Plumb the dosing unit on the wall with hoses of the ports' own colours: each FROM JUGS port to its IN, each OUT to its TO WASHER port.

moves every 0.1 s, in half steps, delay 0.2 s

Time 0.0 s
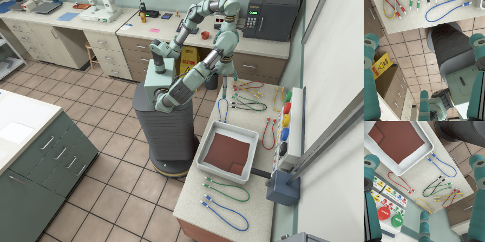C552 R539670438500600500503500600142t500418647i571541647m429541647e488640400 L556668524500600500497500400142t500582647i571459647m429459647e511638569

R498498501 L498498501
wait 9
B500500498
B500500491
B500501482
B499501472
B499501463
B499501454
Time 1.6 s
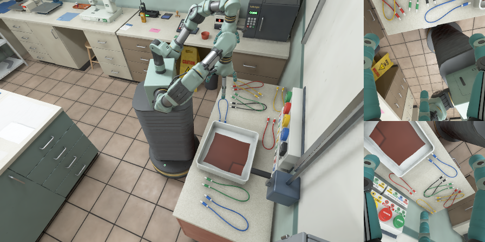C552 R537670436500600500506500600142t500418647i571541647m429541647e485640399 L557668521500600500494500400142t500582647i571459647m429459647e512638568

B500502447
R498498501 B499503439
B499503433
B499503427
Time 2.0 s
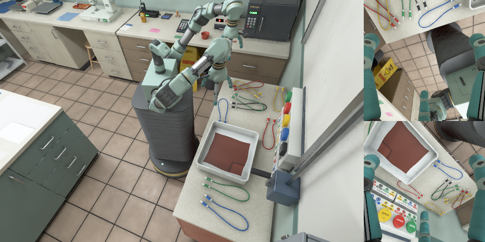C552 R530670427500600500516500599142t500418647i571541647m429541647e472640395 L558668510500600500484500401142t500582647i571459647m429459647e520638559

B499502423
B499503419
B499503416
L497498503 B499503414
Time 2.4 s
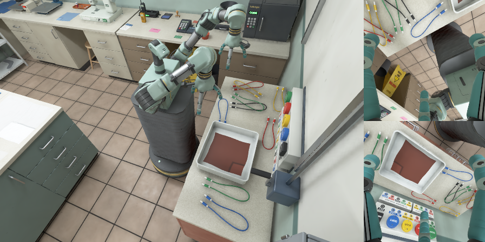C552 R511670412500600500538500593142t500418647i571541647m429541647e449640393 L556668486500600500462500407142t500582647i571459647m429459647e530638544

B499503414
B499503414
B499503415
B499503418
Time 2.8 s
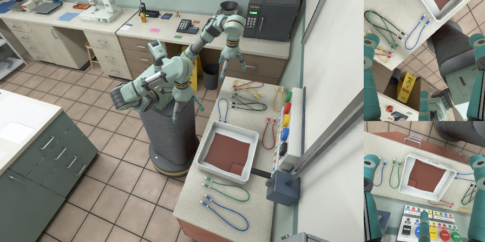C552 R486670399500600500559500581142t500418647i571541647m429541647e422640397 L549668460500600500441500419142t500582647i571459647m429459647e537638523

B499503422
B499502427
B499502432
B499502439
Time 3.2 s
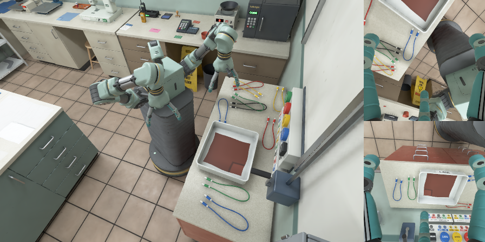C552 R464670394500600500575500566142t500418647i571541647m429541647e398640406 L537668440500600500425500433142t500582647i571459647m429459647e539638502

B499502446
B499502454
B499502462
B499501471
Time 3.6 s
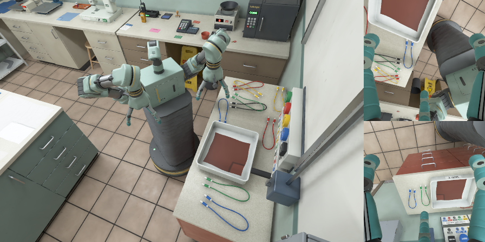C552 R440670394500600500587500549142t500418647i571541647m429541647e381640417 L522668424500600500413500450142t500582647i571459647m429459647e537638486

B500500480
B500500490
hold
hold
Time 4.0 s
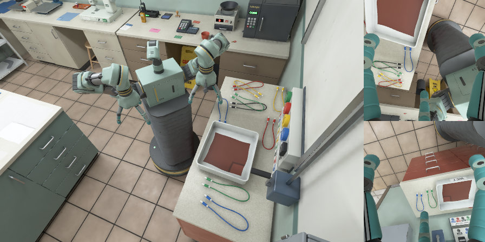C552 R431670395500600500591500542142t500418647i571541647m429541647e373640424 L515668418500600500409500458142t500582647i571459647m429459647e535638479

hold
hold
hold
hold
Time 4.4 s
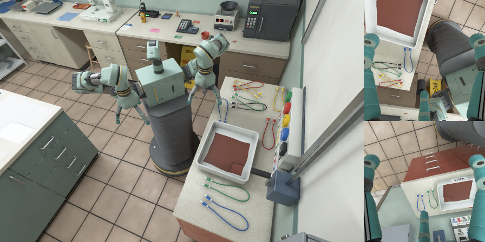C552 R430670395500600500591500541142t500418647i571541647m429541647e373640424 L514668417500600500409500459142t500582647i571459647m429459647e535638478

hold
R501494502 L501494502
R501480502e505484497 L501482504e497486495
R501462504e505466497 L501464504e497468495
R501442504e506448500 L501444504e495450496
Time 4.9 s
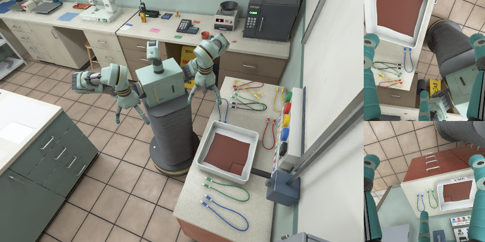C552 R430670395500600500591500541142t500418647i571541647m429541647e373640424 L514668417500600500409500459142t500582647i571459647m429459647e535638478

R501432504e508438502 L501432504e491442495
R501432504e508438500 L501432504e491440495
R501436504e507440498 L501436504e493442494
R499440504e505444497 L501442502e498444493
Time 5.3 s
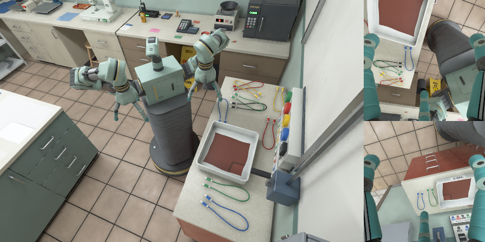C552 R430663395500600500591500541142t500418647i571541647m429541647e374633425 L514660417500600500409500459142t500582647i571459647m429459647e534631478

R499442502e503444497 L499442502e498446493
R499442502e504444495 L499442502e500446494
R501448502e500448492 L499448504e506448493
R501462504e498460487 L501464504e512460493
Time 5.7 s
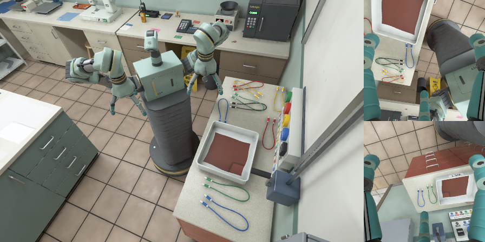C552 R430653395500600500591500541142t500418647i571541647m429541647e374624425 L515650417500600500409500459142t500582647i571459647m429459647e534622478

hold
hold
hold
hold
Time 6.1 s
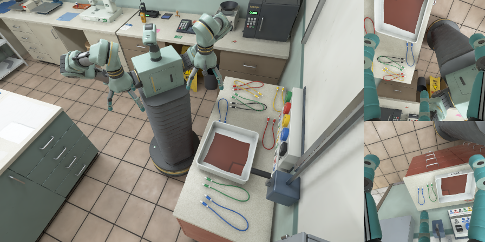C552 R430646395500600500591500541142t500418647i571541647m429541647e373617424 L514644417500600500409500459142t500582647i571459647m429459647e535614478

hold
hold
hold
Le487492502
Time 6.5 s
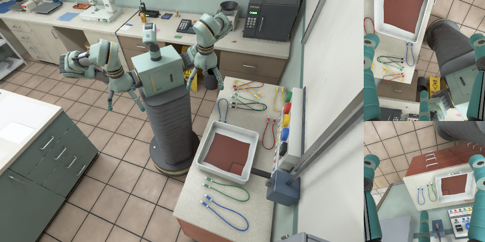C552 R430647395500600500591500541142t500418647i571541647m429541647e373617424 L515644417500600500409500459142t500582647i571459647m429459647e536614478

Le479484508
Le471480512
L501498502498500499500t500497500i497502500m503502500e471480512
R496500505500502500500 L510500493491500495500t500488500i490506500m510506500e490492507
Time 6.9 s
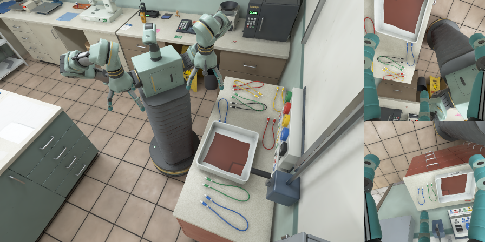C552 R430646395500600500591500541142t500418647i571541647m429541647e373617424 L515644417500600500409500459142t500582647i571459647m429459647e534613479

R493502508500504500500 L523502478482500491500t500488500i490506500m510506500
R483508516500508500500 L540508447467502484500t500490500i491505500m509505500
R475514522500512500500 L553510418456504481500t500494500i490505500m510505500
R462522529500516500500 L556508395445506480500t500495500i490505500m510506500
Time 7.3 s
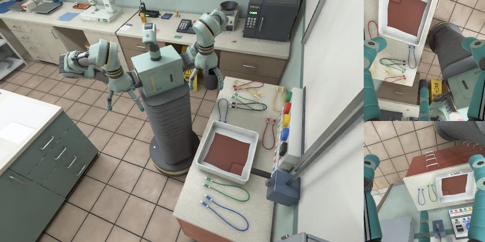C552 R429647396500600500592500540142t500418647i571541647m429541647e372617424 L516644415503600495409501459125t500570647i561465647m439465647e532611482

R454528535500520500500 L548500385441506483500t500495500i491506500m509506500
R442532541500524500500 L536490383439508486500t500494500i491506500m509506500
R435536545500528500500 L523482386436508492500t500493500i490506500m510506500
R429542550500530500500 L511474391437510496500t500492500i490506500m510505500
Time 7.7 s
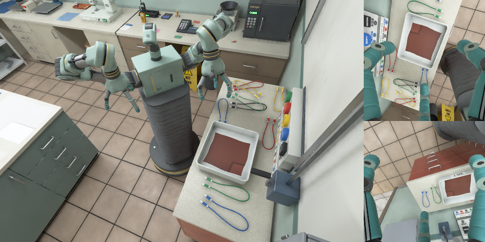C552 R425650399500600500594500533142t500418647i571541647m429541647e365620424 L524646400512595471408500461106t500564647i551470647m449471647e538614480

R426544553500532500500 L499466396435512502500t500491499i490506496m510505496
R425546555500532500500 L487458402436516506500t500491500i490506492m510506492
R424546555500534500500 L478452412434518512500t500492500i489506488m511506488
R425546555501532502500 L466446423437522517500t500490497i490506490m510506490
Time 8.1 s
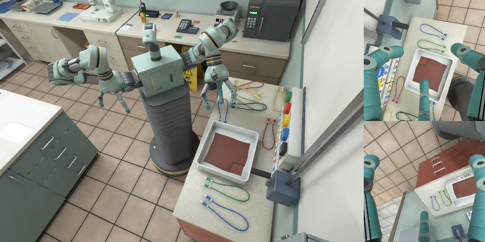C552 R412658407500600500599500515142t500418647i571541647m429541647e353627426 L527641378513577437406490469077t500553647i537479645m463478645e544620477

R428544554501532502500e434564512 L459440434438524519500t500488492i490505493m510506493
R433540549501528502500 L449436447439528524500t500488489i491505497m509505497
R440536543500526500500 L443432460440530526500t500488489i494503499m506503499
R449530537500522500500 L436430475443534529500t500490494i495503500m505503500
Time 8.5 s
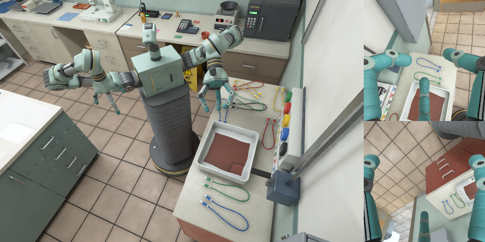C552 R400666415500600500600500497142t500418647i571541647m429541647e340637429 L521633365498551414405474486048t500539641i525486633m476486633e551627475

R459524532500520500500 L434428489445536532500t500492497
R469518526500514500500e479534502 L431426507447540532500t500494499
R480510519500510500500e487526496 L431428522450544535500t500495500
R488504511 L431428538453548538500t500496500
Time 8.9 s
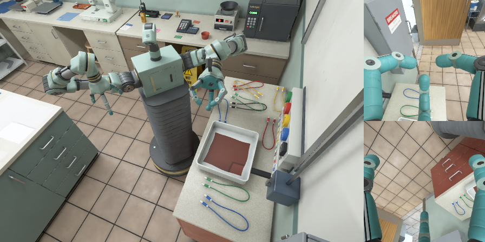C552 R391671420500600500599500484142t500418647i571541647m429541647e332645431 L510621359476521405410459514031t500527633i519489633m481489633e557636471

L433430551457550541500t500497500
L437432565460552543500
R501498504 L444434577462554545500
L455436591466556546500
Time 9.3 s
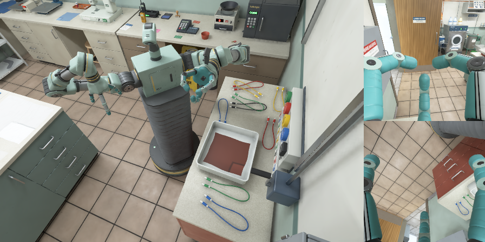C552 R389672422500600500598500481142t500418647i571541647m429541647e330649431 L498609365451490413428449547027t500522633i518489633m482490633e562647467

L465440598469556547500
L493454575489546557500e505576474
L519472541518538568500e516512515
L543488509543532581500e527456552
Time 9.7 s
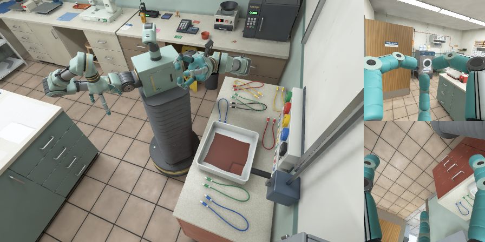C552 R389672422500600500598500481142t500418647i571541647m429541647e330649431 L490598378434461436460445574027t500521633i518489633m482490633e564660462

L561498491560532593500e526440560
L575512480570532602500
L584524470573532607500
L586538463574530611500
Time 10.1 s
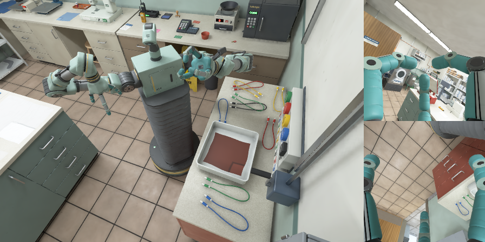C552 R389672422500600500598500481142t500418647i571541647m429541647e330649431 L496596380443447437503422562027t500521633i518489633m482490633e568658467

L585550460571528613500
L582562462571528613500
L579576465569526614500
L576586468566522615500e516524511
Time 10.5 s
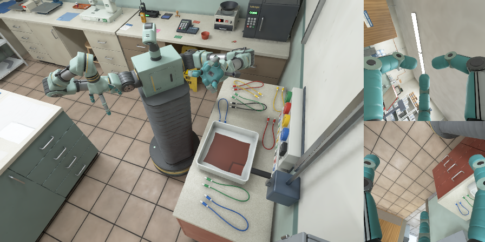C552 R389672422500600500598500481142t500418647i571541647m429541647e330649431 L510602374464447423561424525027t500521633i518489633m482490633e571656472

L571600473566518615500e514528508
L565610477564516615500e514528508
L557622483564512617500e513534504
L559626490560502616500
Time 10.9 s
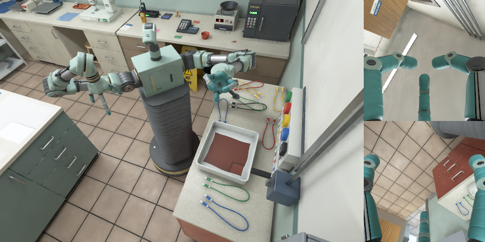C552 R389672422500600500598500481142t500418647i571541647m429541647e330649431 L522617368484461409596473494027t500521633i518489633m482490633e573660474

L571626500553488609500
L590626512546470599500
L611628528541452587500
L618632545540438576500e511522512
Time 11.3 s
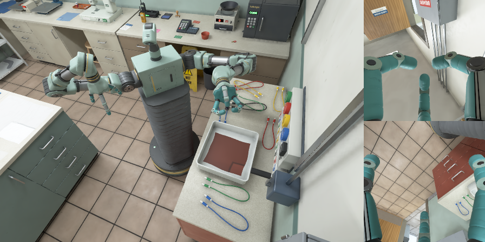C552 R389672422500600500598500481142t500418647i571541647m429541647e330649431 L533638365500487401593538496027t500521633i518489633m482490633e576666475

L619640562543432567500
L612644581546428557500
L598646600549430548500
L585644617551430540500
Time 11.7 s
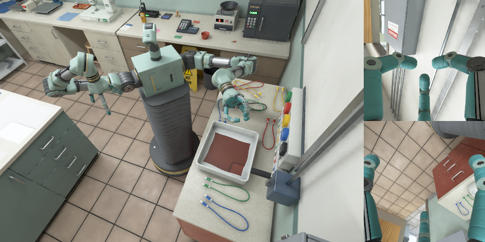C552 R389672422500600500598500481142t500418647i571541647m429541647e330649431 L553661372531516406564569534027t500521633i518489633m482490633e578671477

L572636632556434531500e507476525
L558626642558438523500e506462529
L548610649559444517500e501444532
L537592644557452511500e498442529
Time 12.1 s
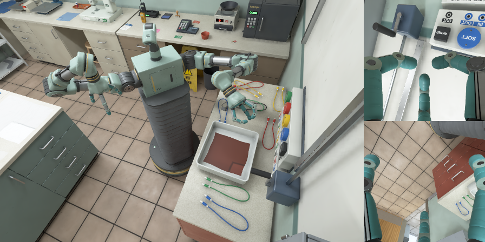C552 R389672422500600500598500481142t500418647i571541647m429541647e330649431 L567685391555549432529565570026t500521633i518489633m482490633e580671481

L526568624548462506500
L517544592537474502500
L509522555
hold
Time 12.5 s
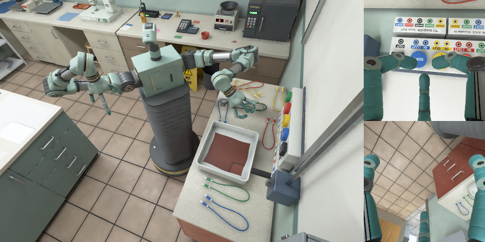C552 R389672422500600500598500481142t500418647i571541647m429541647e330649431 L573701413564568465505542591026t500521633i518489633m482490633e581663487

hold
hold
hold
hold
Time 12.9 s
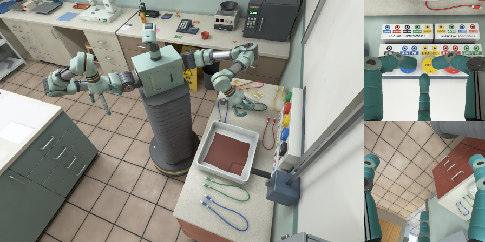C552 R389672422500600500598500481142t500418647i571541647m429541647e330649431 L573703418565570472501536593026t500521633i518489633m482490633e581660488

hold
R500496506 L499496504
hold
R500496506
L501496504
R499496504
hold
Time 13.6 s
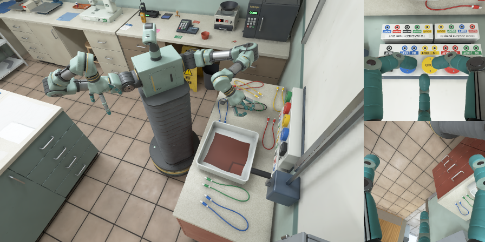C552 R389672422500600500598500481142t500418647i571541647m429541647e330649431 L573703418565570472501536593026t500521633i518489633m482490633e580659488

hold
L506508508506500500500
L517522513510502501500
L534546525523508500500
L553566534533512501500
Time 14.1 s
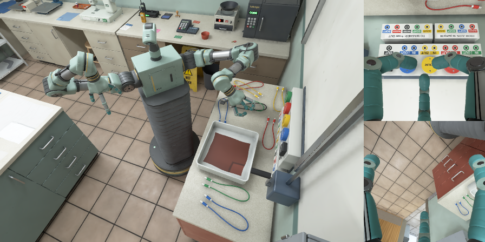C552 R389672422500600500598500481142t500418647i571541647m429541647e330649431 L573702418565571472501536593026t500521633i518489633m482490633e580659488

L570590546547518503500
L584604554557520504500
L597612562563524506500
L602612565566526509500
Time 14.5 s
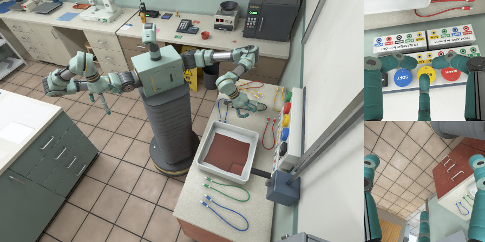C552 R389672422500600500598500481142t500418647i571541647m429541647e330649431 L579710422564574479505524597026t500521633i518489633m482490633e584666492

L605610568565528513500
L607608569566528515500
L609606569565530519500
L609606569562530522500
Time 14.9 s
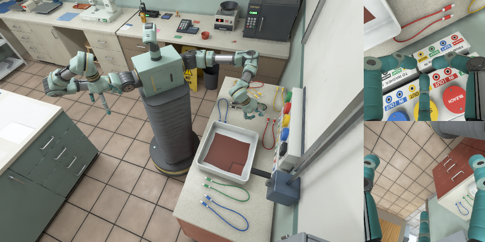C552 R389672422500600500598500481142t500418647i571541647m429541647e330649431 L596730433559581500519486597026t500521633i518489633m482490633e588678498

L605608568561530526500
L602608565559530528500
L589606559553528526500
L573600549545524524500
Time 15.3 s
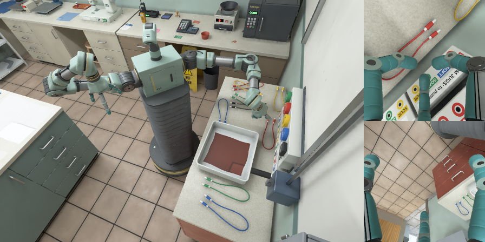C552 R389672422500600500598500481142t500418647i571541647m429541647e330649431 L613748444550584521537457582026t500521633i518489633m482490633e589689501

L550586536532518518500
L533570524521514513500
L515548513512508508500
L507530506
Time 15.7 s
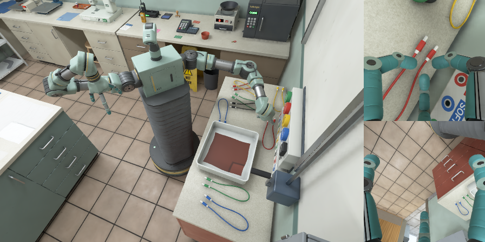C552 R390672422500600500598500481142t500418647i571541647m429541647e330649431 L626765453542582538554444562026t500521633i518489633m482490633e587698498

hold
hold
hold
hold
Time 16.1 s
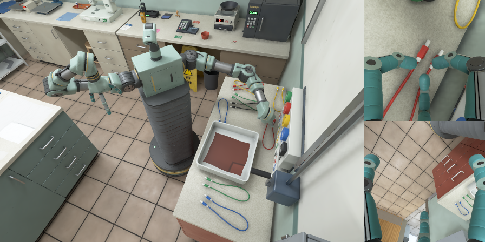C552 R389672422500600500598500481142t500418647i571541647m429541647e330649431 L628772454541582541558442557026t500521633i518489633m482490633e586702495

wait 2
L499500502t500499499i498501499m502501499
L501502504t500496497i494504496m506504496
L503506505t500498499i497502498m503502498
L503508505t500500501i501499501m499499501
L505510504498502499500
